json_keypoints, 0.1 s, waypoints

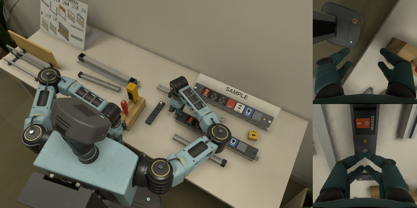R 513 -191 793, 0 0 -100, -97 25 0, 0, tips 19 -7 131, 19 8 131, -19 7 131, -19 -9 131. L 278 42 809, 0 0 -100, 96 27 0, 66, tips 19 41 131, 19 -41 131, -19 -41 131, -19 41 131. Base. Camera -153 -324 1902, 51 19 -84, 30 -95 -3
{"right": {"points": [512.8, -190.4, 912.9, 522.6, -193.2, 793.0, 503.3, -188.2, 792.9], "thumb": [18.6, -6.6, 131.2], "index": [18.6, 7.7, 131.4], "middle": [-18.6, 6.8, 131.0], "ring": [-18.6, -8.7, 130.8]}, "left": {"points": [278.5, 42.1, 929.2, 319.8, 53.3, 809.0, 236.5, 29.9, 809.3], "thumb": [18.6, 41.3, 131.4], "index": [18.6, -41.4, 131.1], "middle": [-18.6, -41.5, 131.1], "ring": [-18.6, 41.2, 131.1]}, "base": [0.0, 0.0, 0.000]}

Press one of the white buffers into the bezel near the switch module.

{"right": {"points": [513.3, -190.3, 913.9, 522.7, -193.6, 793.9, 503.3, -188.6, 793.9], "thumb": [18.6, -1.2, 129.6], "index": [18.6, 0.1, 128.7], "middle": [-18.6, 0.0, 128.5], "ring": [-18.6, -2.7, 129.2]}, "left": {"points": [276.6, 42.9, 929.3, 319.7, 53.9, 809.6, 235.8, 30.4, 808.9], "index": [18.6, -41.1, 131.1], "middle": [-18.6, -41.2, 131.1]}, "base": [-0.3, 0.3, 0.001]}
